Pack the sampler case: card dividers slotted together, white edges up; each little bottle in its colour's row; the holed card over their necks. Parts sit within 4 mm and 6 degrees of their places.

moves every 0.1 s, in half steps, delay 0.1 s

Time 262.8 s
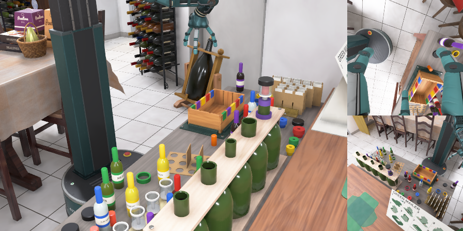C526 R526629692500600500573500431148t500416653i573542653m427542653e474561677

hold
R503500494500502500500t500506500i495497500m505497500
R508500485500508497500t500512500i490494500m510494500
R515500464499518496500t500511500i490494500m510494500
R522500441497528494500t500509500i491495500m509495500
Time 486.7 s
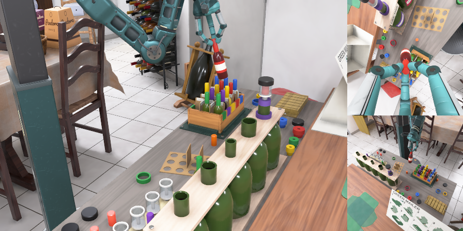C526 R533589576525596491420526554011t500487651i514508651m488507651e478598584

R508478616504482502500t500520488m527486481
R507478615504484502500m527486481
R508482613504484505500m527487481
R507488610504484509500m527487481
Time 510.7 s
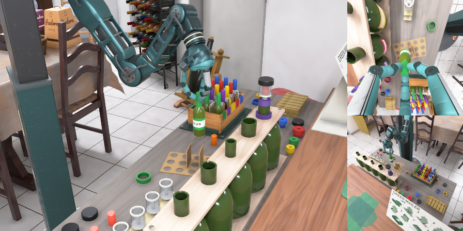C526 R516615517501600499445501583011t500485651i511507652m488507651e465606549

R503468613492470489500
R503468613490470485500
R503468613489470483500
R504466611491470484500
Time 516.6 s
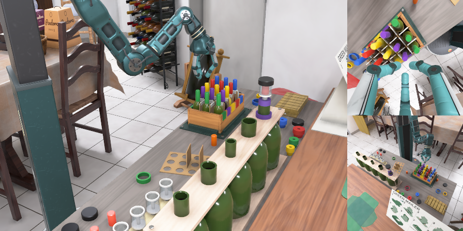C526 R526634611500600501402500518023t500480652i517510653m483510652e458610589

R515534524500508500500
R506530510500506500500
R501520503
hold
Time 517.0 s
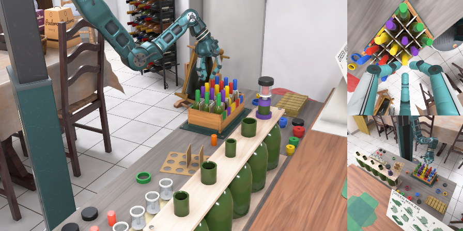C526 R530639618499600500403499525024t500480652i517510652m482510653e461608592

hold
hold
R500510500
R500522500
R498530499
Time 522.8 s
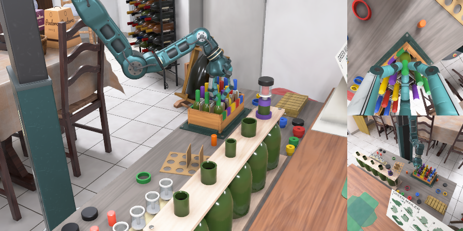C526 R539649588500600500403500525015t500484653i513508654m486508653e461611578

Rt500514492i482489488m516490489
Rt500523487i473484480m525485481
Rt500524486i471483478m527484479
Rt500517490i478487485m520488486
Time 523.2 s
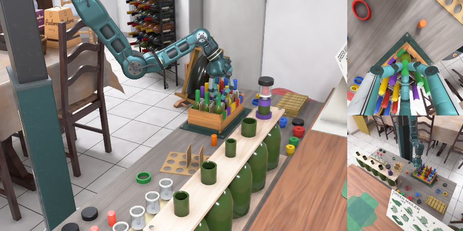C526 R539649588500600500403500525012t500486652i512507652m488507652e461611578

Rt500516492i480488487m519489488
R500496500
R500492500
R499488502
R497488501
R496490500
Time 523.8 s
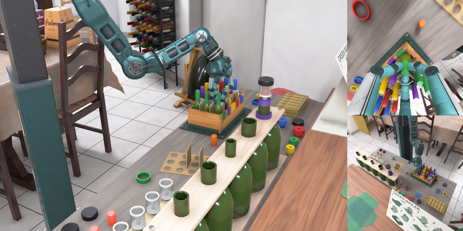C526 R539648588499600500403499525012t500485652i512507652m488507652e461611578

R496494500
Rt500519490i477486484m521487485
Rt500521488i475484482m524486483
Rt500523486i472483479m526484480
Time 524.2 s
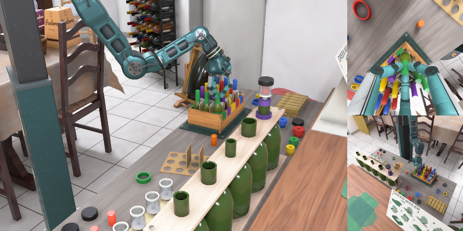C526 R538647588500600500403500525012t500485652i512507652m488507652e460611578

Ri472483479
Ri473483479
R497504501i473483479
R497512501t500517490i479487485m520488486
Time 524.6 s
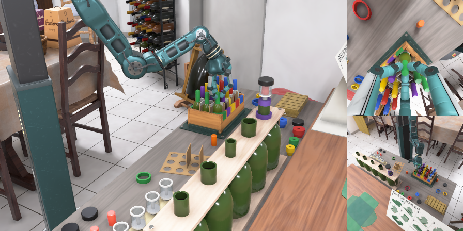C526 R538647588500600500403499525011t500486652i512507652m488507652e460611578

R498514499t500506497i492495496m507496496
R500508500t500499500i501500500m499500500
Rt500499500
Rt500499500i501501500m499501500
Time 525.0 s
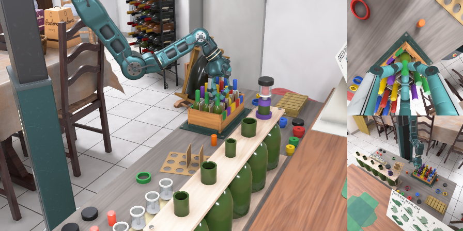C526 R538649589500600500403500525015t500484652i513508653m487508652e460611578

Rt500498500i502501500m499501500
Rt500498500m498501500
R500502500t500498500i502501500
hold
R500498500t500500499
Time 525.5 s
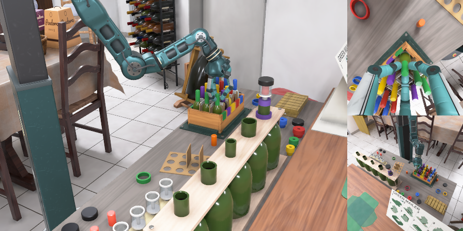C526 R538650589500600500403500525020t500481652i515509653m484509652e460611578

R500486500t500501500
R500470500500502500500
R500450504500510500500
R498438512500520500500
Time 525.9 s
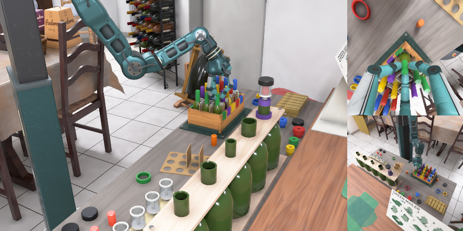C526 R538647589500600500403500525020t500482652i516509653m484509652e460611579

R493440530500528500500t500499500i501501500
R486454547500532500500m499500500
R480472567500534500500
R478484579500536500500t500499500
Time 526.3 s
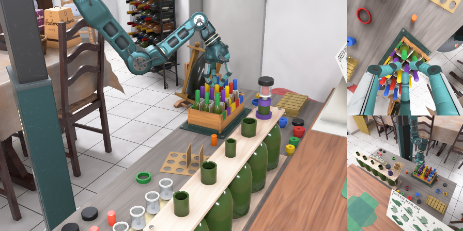C526 R536635596500600501410500545021t500481652i517510653m484509652e465607585

R478494583499538502500
R479498582499538502500
R481510569500534500500
R485524553500528500500
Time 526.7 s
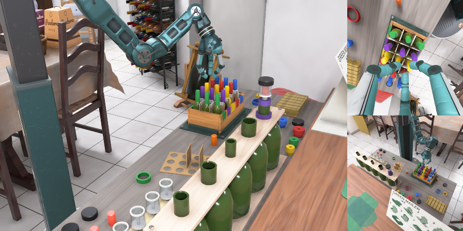C526 R532634610500600500423500564022t500480652i517510653m483510652e466604593

R490532531500522500500
R495532513500516500500
R499522502500510500500
R500510500
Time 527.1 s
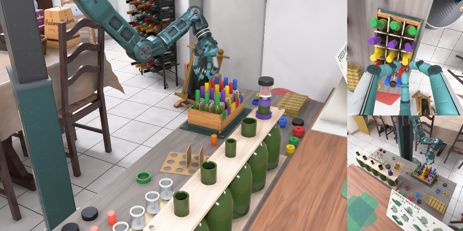C526 R530639618500600500435500576023t500480652i517510653m483510652e465603598

hold
hold
R500510500
R500522500
R500530500
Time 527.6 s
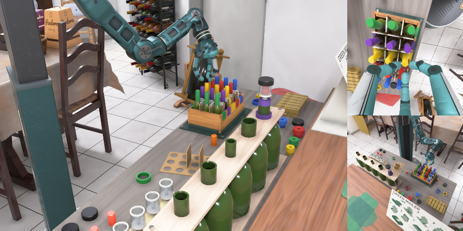C526 R530641618500600500436500577023t500480652i517510653m483510652e465603598

R500530500
R500524500
R500518500t500502500i497498500m502499500
R500510500t500505500i495497500m504498500
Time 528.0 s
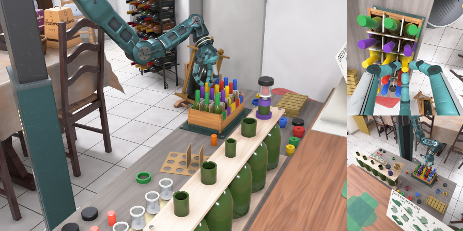C526 R530647618500600500436500577023t500480652i517510653m483510652e464604597

hold
R500502500t500505500i495497500m504497500
R500502500t500501500i498499499m502499500
R500504500t500509495i487493492m512493493
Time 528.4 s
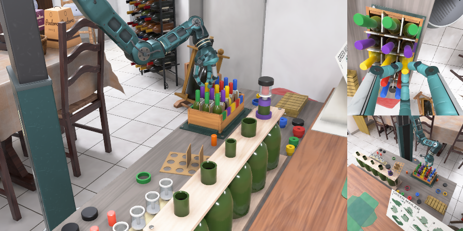C526 R530648618500600500436500577015t500484653i513508654m486508653e464604597

Rt500517490i477487484m522487485
R500504500t500523486i471483478m528484478
Ri472484479m527484479
Rm527485480
hold
Rt500521488
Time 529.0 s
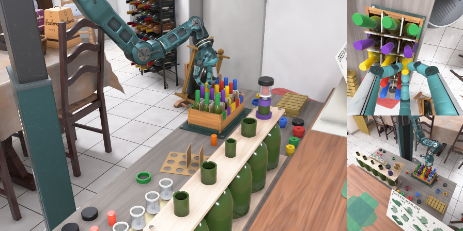C526 R530649618500600500436500577011t500486651i512507652m488507652e464604597

R500496500
R500492500
R504488502
R505488503
R505490503
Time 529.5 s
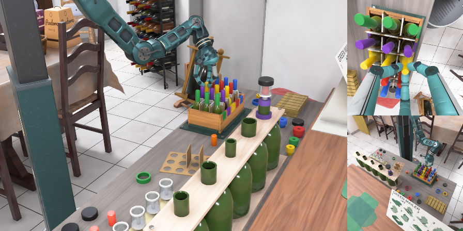C526 R530647618500600500436500577011t500486651i512507652m488507652e464604597

hold
hold
hold
R501504498
R501510498t500516491i478488485m521488486
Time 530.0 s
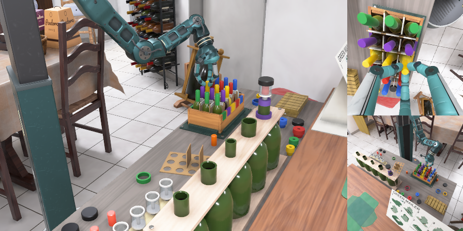C526 R531647618500600500436500577011t500486651i512507652m488507652e465603598

R499512497t500506497i492495496m508496496
R499508497t500499500i501500500m499500500
Rt500499500
Rt500498500i501501500m499501500
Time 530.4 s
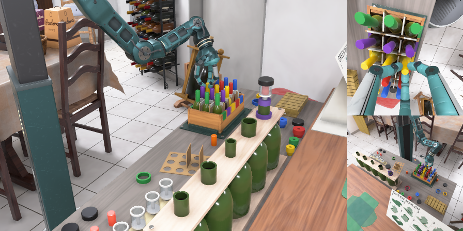C526 R531648618501600500436500577015t500484652i514508652m486508652e465604597

Rt500498500i502501500m499501500
Rm498501500
R500500500
R500486500
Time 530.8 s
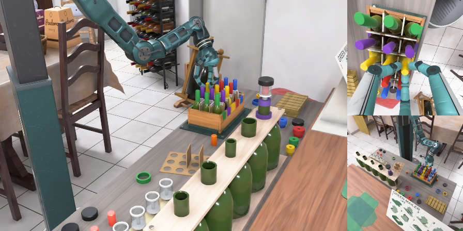C526 R531649618500600500436500577019t500482652i515509652m485509652e464604597

R500468500t500502500i499499500m501500500
R499452497500502500500m501499499
R498444490502506501500t500501500i500500499m501499500
R494450474502506501500t500499500i501500500
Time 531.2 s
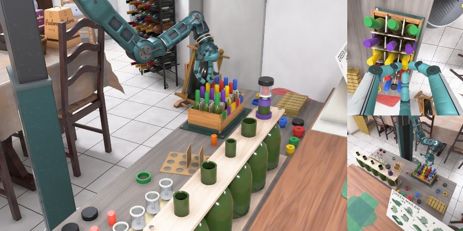C526 R530640617500600500438500578017t500484652i514508652m485509652e466603598

R489462458500506500500m499500500
R483484434499508502500t500498500m499500500
R480500414499512502500
R476510401499512502500
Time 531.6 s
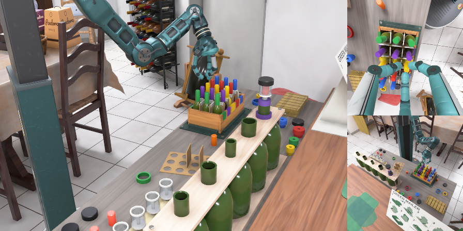C526 R528635607500600501442500581019t500482652i515509652m485509652e465604594

R474514395500512500500t500500501
R473516395500512500500
R473516395498512499500
R473516395497512501500
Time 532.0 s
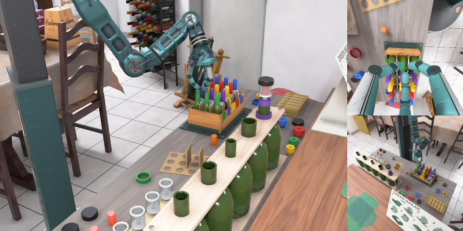C526 R523638586500600501449499586019t500482653i515509652m485509652e459611583

R474516393499512502500
R475516394500514500500
R475514394498514499500
R474514395498512499500
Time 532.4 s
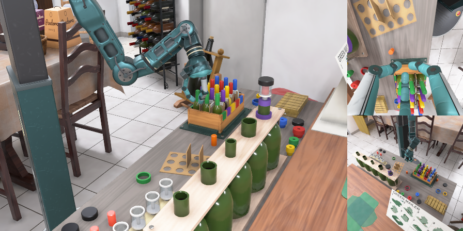C526 R517642564500600501457499590019t500482653i515509652m485509652e453615574

R473516395497512501500
R473518395499512502500
R473520397500512500500
R477530408498512499500
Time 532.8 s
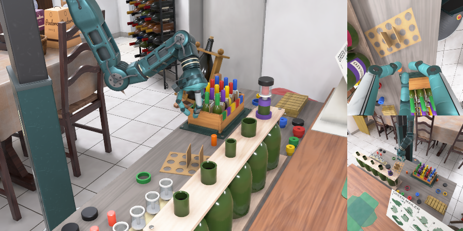C526 R512645542500600501465499594019t500482653i515509652m485509652e448617567

R480544423498512499500
R486560445498510499500
R491566466498508499500
R495558484498506499500
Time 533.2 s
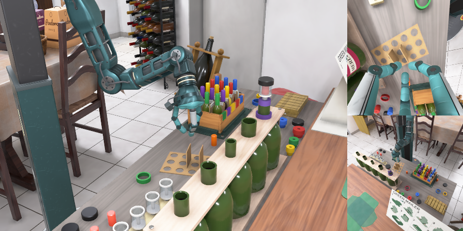C526 R508655528500600501472499596019t500482653i515509652m485509652e444618562

R499538493500506500500
R501520498
hold
hold
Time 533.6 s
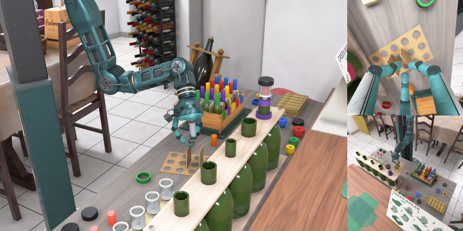C526 R508662526500600501475499597019t500482653i515509652m485509652e442618562

hold
R501512503
R502526501
R502534501
R500532500
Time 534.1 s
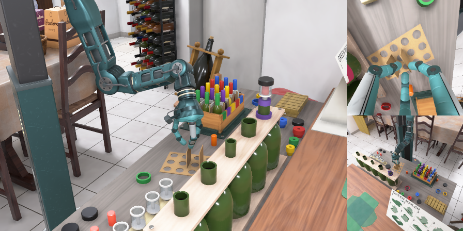C526 R508664527500600501475499597019t500482653i515509652m485509652e442618563

R500526500
R500520500t500504500i498499500m501499501
R500512500t500506500i496498500m503498501
Rt500506499i496497500m504498500
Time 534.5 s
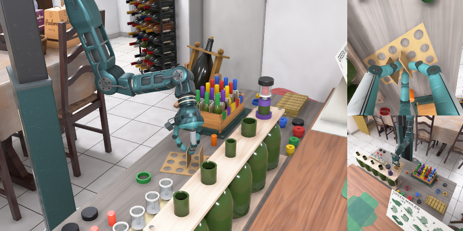C526 R508670527500600501475499597017t500484653i515508653m485509653e441619563

R500502500t500506500i496497500m505497500
R500502500t500505500i495497500m505497500
Rt500505500i495497500m505497500
R500502500t500500499i500500499m505497500
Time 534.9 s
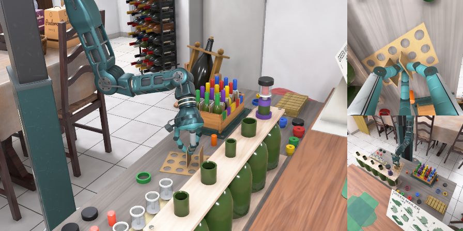C526 R508671527500600501475499597007t500490653i511506653m489506653e441619563

Ri500500499m506497499
Rt500506497i492496496m506496496
R500502500t500513494i484491491m513492490
Rt500518491i477487485m520489485
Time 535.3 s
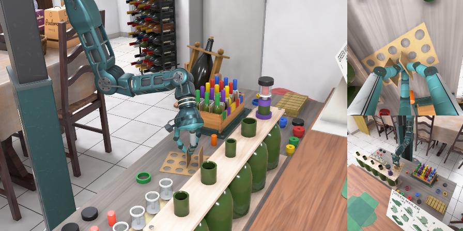C526 R508671527500600501475499597003t500491652i511506653m493504653e441619563

R500498500t500517490i476486484m521488484
R500488500
R500472500m520489485
R500452500i477487484
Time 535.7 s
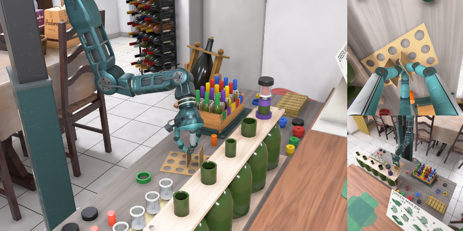C526 R508670527500600501475499597000t500493652i509505652m494504652e441619563

R500434500
R500412500
R501394503
R503388511
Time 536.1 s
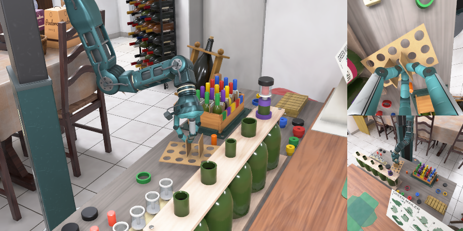C526 R508658527500600500475500597000t500493652i509505653m494504652e443618562

R508390523499498502500
R514406537499490502500
R520422552499482502500
R523446562502474501500
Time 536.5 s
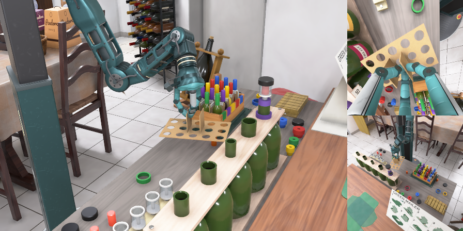C526 R510636531500600500473500596000t500493652i509505653m494504652e452615561

R526460571502466501500
R527476576502462501500
R528484579500462500500
R528490579500462500500
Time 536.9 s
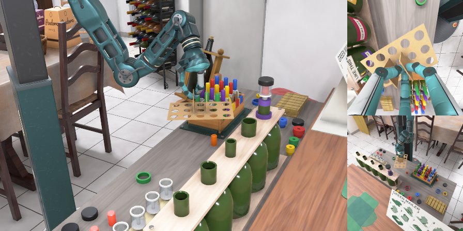C526 R515627545500600500452500588000t500493652i509505653m494504652e457613565

R530492580502462501500
R530492580502462501500
R527492580503462499500
R528492579501462498500
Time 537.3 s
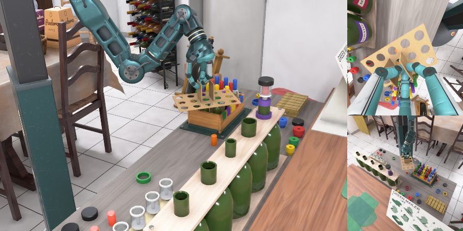C526 R521625561499600500430500572000t500493652i509505653m494504652e460612571

R528492579501462498500
R528492579500464500500i476487484m519489486
R528492579502464501500
R530490580503462499500
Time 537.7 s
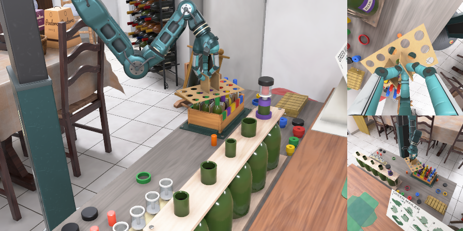C526 R526623577499600499414500551000t500493652i509505653m494504652e463610577

R528492579503462499500
R527492580501462498500
R528492579500462500500
R526492575500464500500
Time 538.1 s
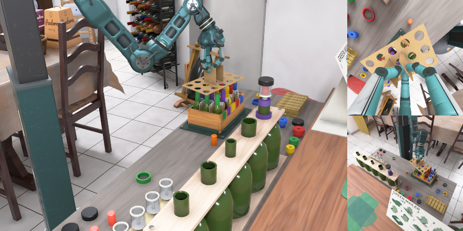C526 R532621594499600500403499526000t500493652i509505653m494504652e467606583

R525496568503468499500
R516510550503478499500
R510522528501488498500
R505526512
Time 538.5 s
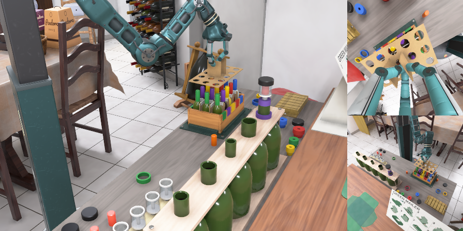C526 R537621607499600500400499504000t500493652i509505653m494504652e470603589

R501522503
R500512500i476487483m519490486
hold
hold
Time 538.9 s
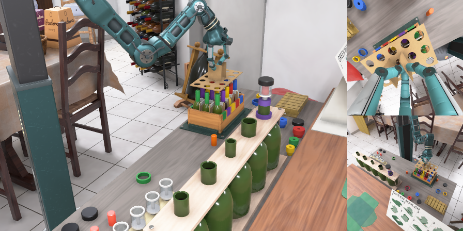C526 R538626609500600500400500502000t500493652i509505653m494504652e469604589

hold
R498508499498498499500
R498518499
R497522501496498498500
R499520502i476487483m519490487
